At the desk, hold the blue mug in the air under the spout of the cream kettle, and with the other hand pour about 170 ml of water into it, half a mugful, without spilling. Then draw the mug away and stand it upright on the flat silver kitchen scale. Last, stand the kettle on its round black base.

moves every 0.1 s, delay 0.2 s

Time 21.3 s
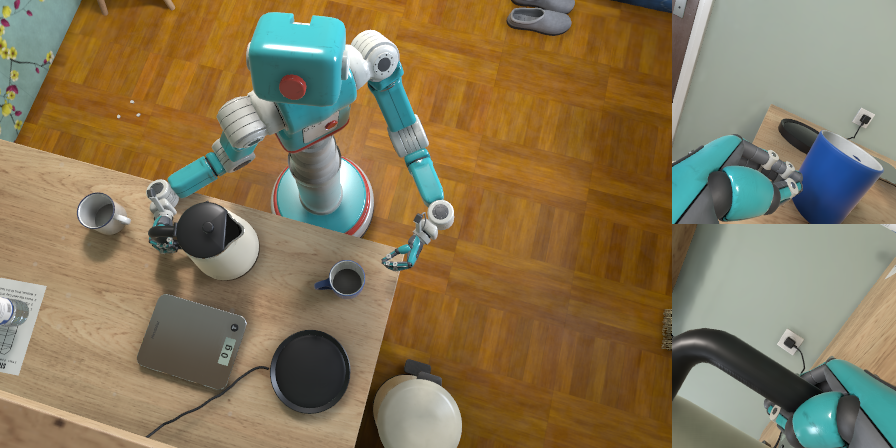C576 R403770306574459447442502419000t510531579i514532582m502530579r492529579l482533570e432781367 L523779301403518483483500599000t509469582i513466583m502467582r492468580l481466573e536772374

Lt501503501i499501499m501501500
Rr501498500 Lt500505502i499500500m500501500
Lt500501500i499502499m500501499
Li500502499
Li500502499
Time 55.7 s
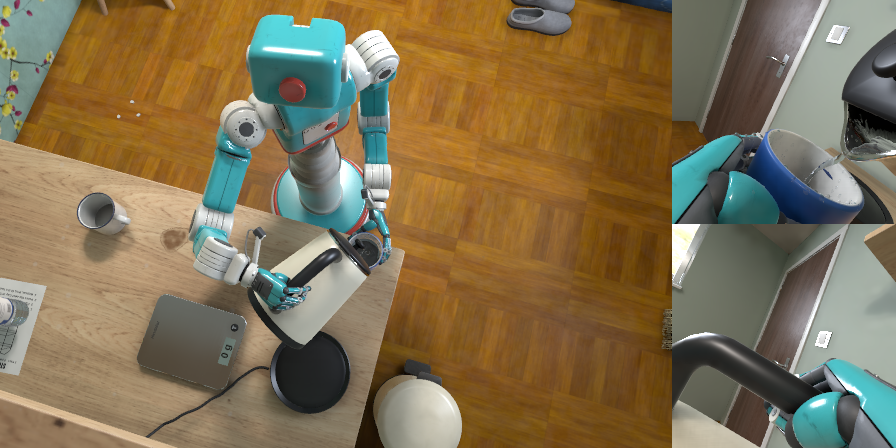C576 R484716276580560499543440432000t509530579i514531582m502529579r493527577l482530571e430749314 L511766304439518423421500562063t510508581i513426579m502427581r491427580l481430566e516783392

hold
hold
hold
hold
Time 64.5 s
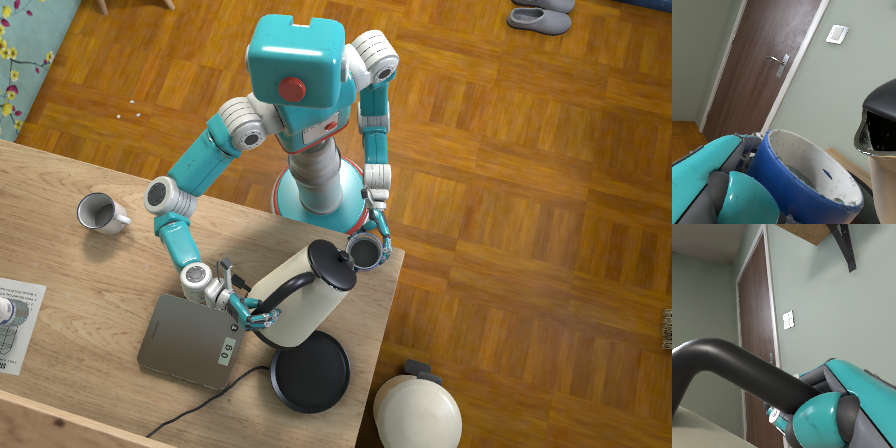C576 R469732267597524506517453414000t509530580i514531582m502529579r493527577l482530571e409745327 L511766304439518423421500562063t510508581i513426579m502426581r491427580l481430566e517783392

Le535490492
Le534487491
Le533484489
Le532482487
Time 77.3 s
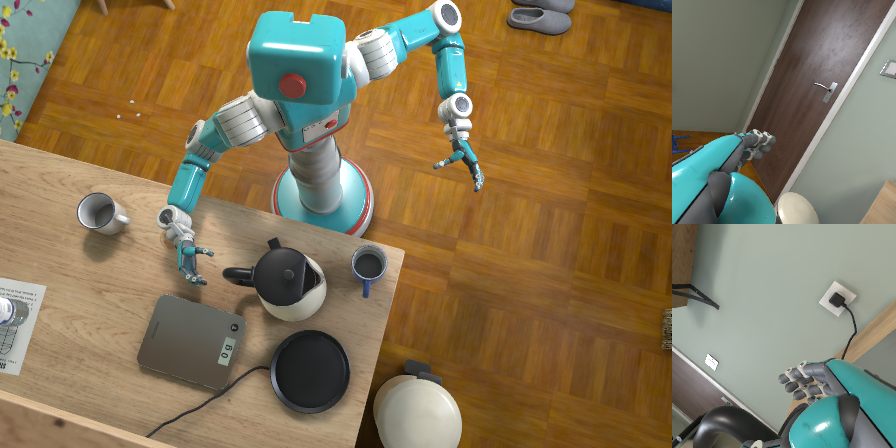C576 R426760293588463471468500405050t510501582i514561583m503561583r492561581l482562571e417773370 L560763343450517415414500550063t510520575i513418575m502419576r491418573l481421559e552749433

Rt500482488i500518489m500518491r500522490l498518487
Rt499489492m500515492l499516486
Rt500495494m500509494r500510494
Rt500498498r500505496
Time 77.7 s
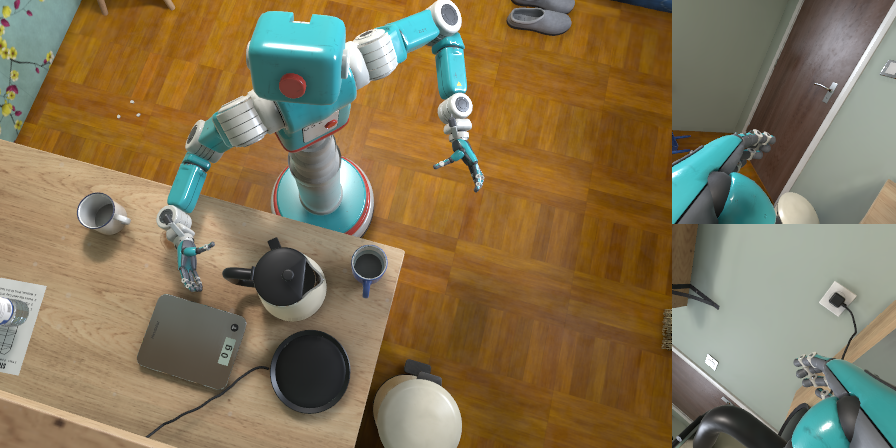C576 R426760293588463471468500405063t510478573i514585572m502581575r491581574l480576563e417773370 L560763343450517415414500550063t510520575i513418575m502419576r491418573l481421559e552749433

Rl499503497
R499496499t500500501i500499501m500499501r500501500l500501498
R499489497m500499501e499500496
R499478493500501502500t500503502r500496503l501498502e494497494
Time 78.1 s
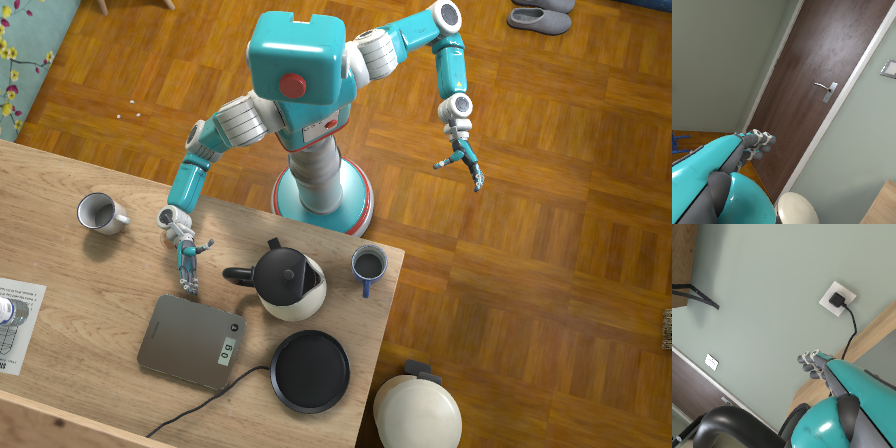C576 R426760293588463471468500405063t510475570i514587570m502588571r491588569l480582556e417773370 L560763343450517415414500550063t510520575i513418575m502419576r491418573l481421559e552749433

R499465488501502503500t500511507i500495504m500497502
R503457484501503504500t500503503m500495504r500496503l501498503
R509456482502503505500t500501501i500498502m500497502l501498502
R510466486501502504500t500505502i500496502m500497501
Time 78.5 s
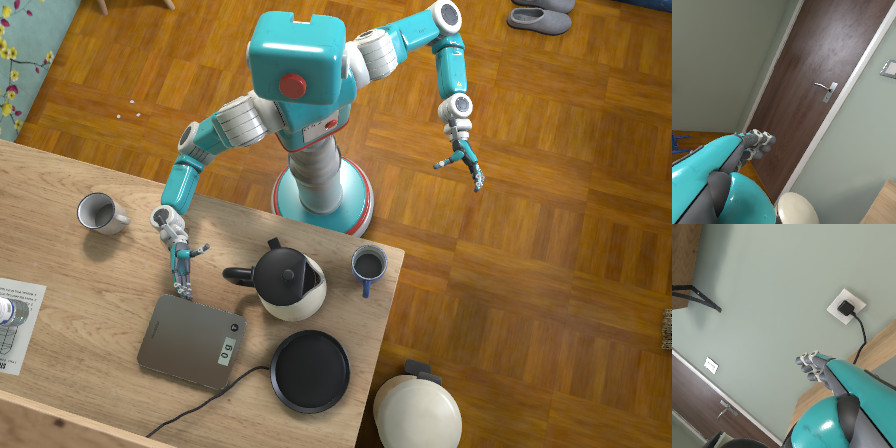C576 R426748288589466469467500406063t510481575i514584573m502586573r491584571l480581557e414771368 L560763343450517415414500550063t510520575i513418575m502419576r491418573l481421559e552749433

R506483494t500498498i500499500e496496490
R501495499500501500500t500504501i500496502m500497501e511513492
Rt501513505i500491504m500495502e518519492
Rt500499500i500501500m500501500e520519490
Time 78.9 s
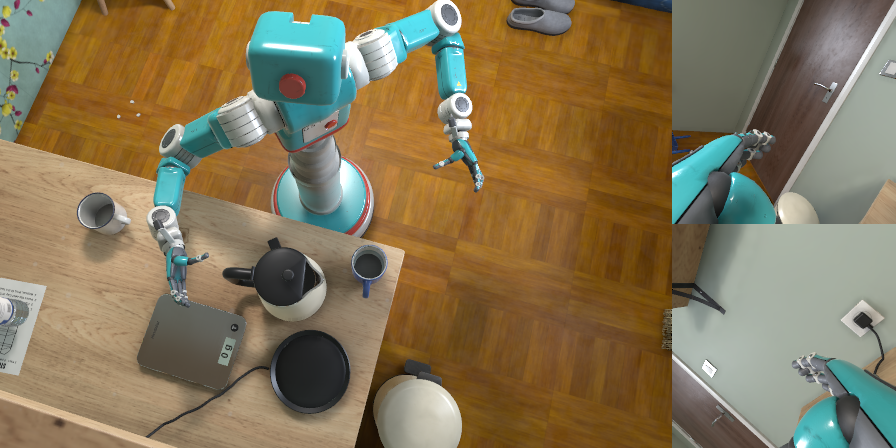C576 R429737283589471466465500407063t510482575i514580575m502582574r492583573l481579558e406764363 L560763343450517415414500550063t510520575i513418575m502419576r491418573l481421559e552749433

Rt500505503i500499501m500500501e523519487
Rt500491496i500506497m500503499e525518484
R501498500i500503499m500501500r500499500l500500501e525515482
R512487493501501502500e511504481
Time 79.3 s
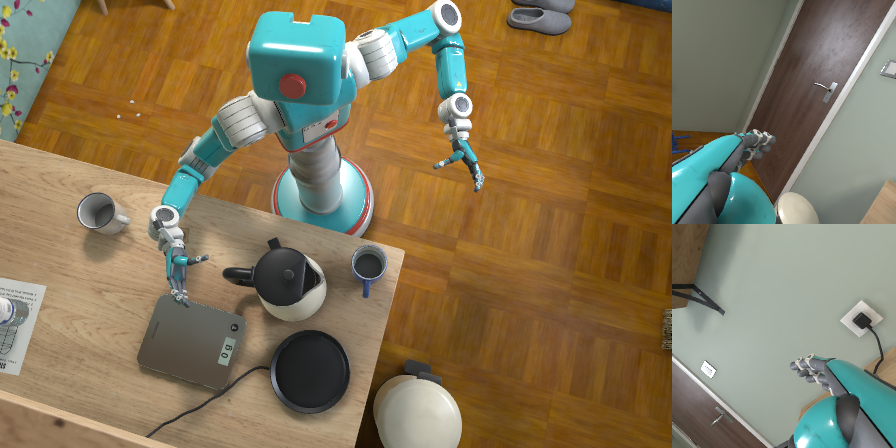C576 R429737283589471466464500407063t510487578i514578577m502581576r492583573l481579558e415772359 L560763343450517415414500550063t510520575i513418575m502419576r491418573l481421559e552749433

R525474485502503505500e494492479
R534469481502504506500e488486476
R539471481502505506500e494486470
R543476485503505506500e504489466
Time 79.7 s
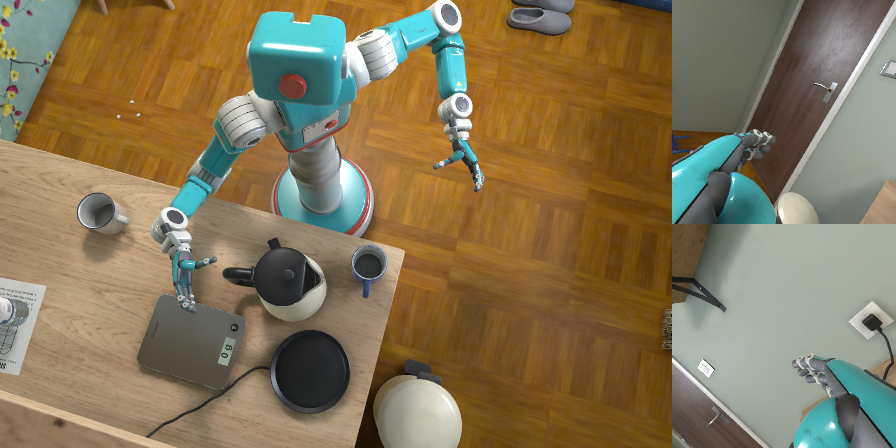C576 R436730279589475463462500408063t510480575i514581575m502582575r492582573l481579559e420774351 L560763343450517415414500550063t510520575i513418575m502419576r491418573l481421559e552749433

R546480489503505505500
R548486493503504505500
R550491497503504505500
R551496501503504506500
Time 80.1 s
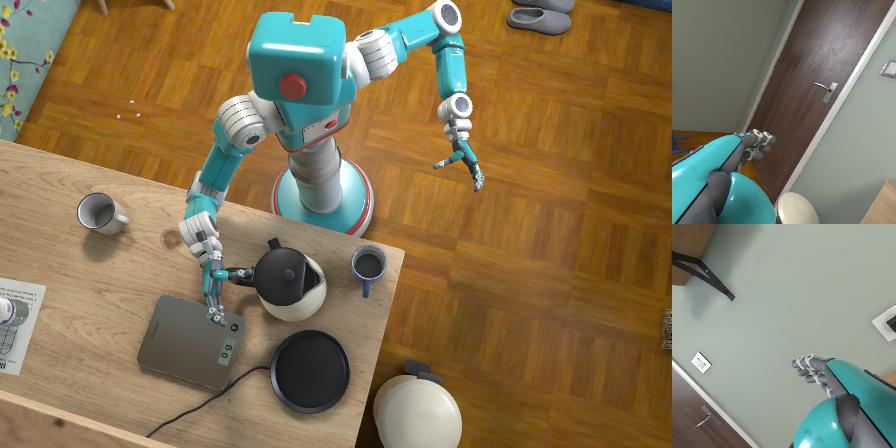C576 R455721273589484456456500410063t510480574i514581575m502582575r492582573l481579559e421769338 L560763343450517415414500550063t510520575i513418575m502419576r491418573l481421559e552749433

R552498504502504506500
R550502510502503505500
R548506516503503505500
R544510522503503505500
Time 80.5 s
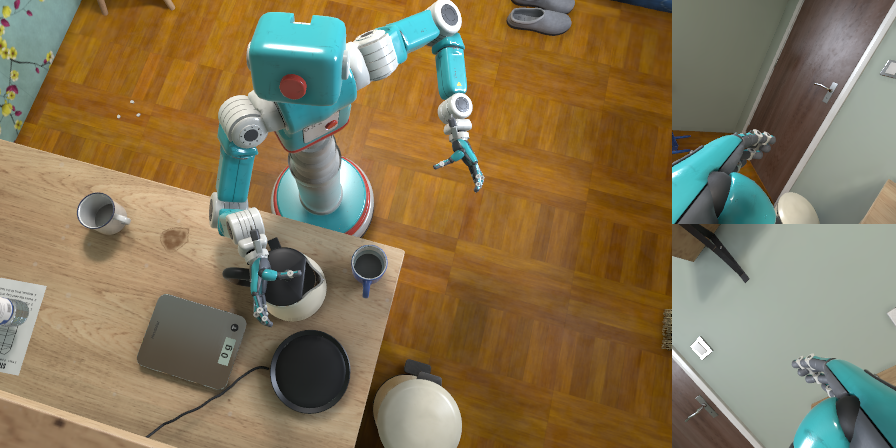C576 R475720273587492451451500413063t510480574i514581575m502582575r492582573l481579559e434768327 L560763343450517415414500550063t510520575i513418575m502419576r491418573l481421559e551749434

R541513528502504504500
R538516532502504504500e531508511
R534519534503504504500e523506511
R526523534503504504500e511506510
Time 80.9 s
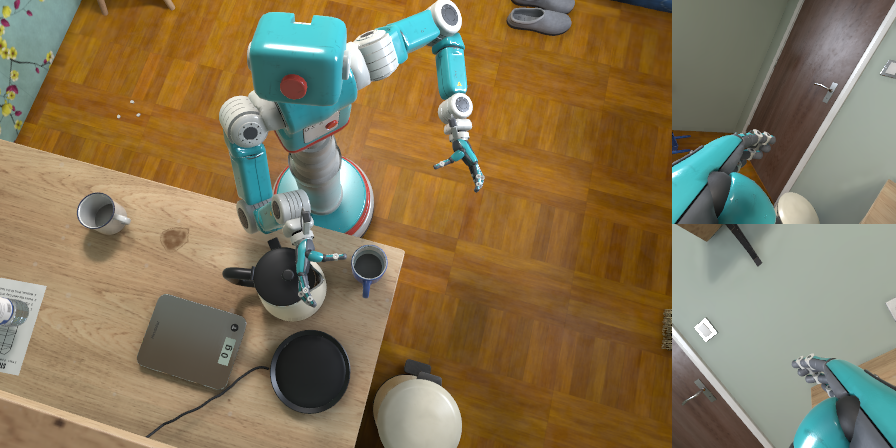C576 R496725283584501446446500416063t510480574i514581575m502582575r492582573l481579559e450771327 L561763343450517415414500550063t510520575i513418575m502419576r491418573l481421559e551749434

R518528533502504504500e504509514
R509534531502503504500e497514522
R502538530503503503500e489517527
R496541526503504503500
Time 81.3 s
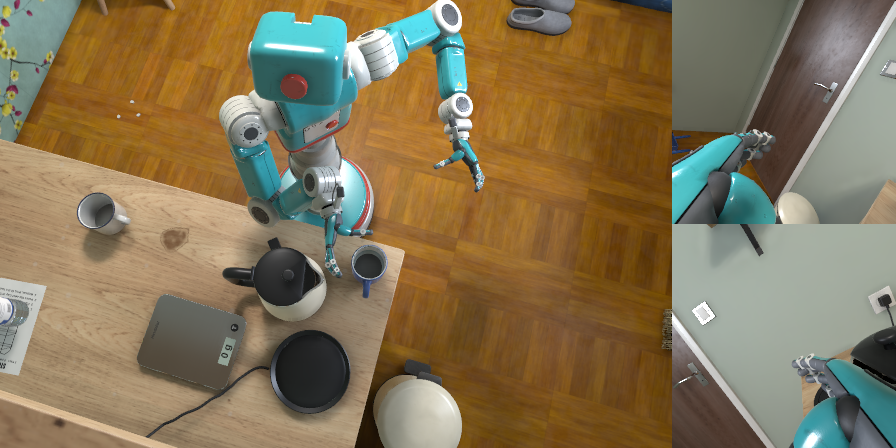C576 R506736297581508441441500419063t510480574i514581575m502582575r492582573l481579559e456774332 L561763343450517415414500550063t510520575i513418575m502419576r491418573l481421559e551749434

R493543522502504503500
R492542516502503502500
R492540511501503502500
R493539507501502502500
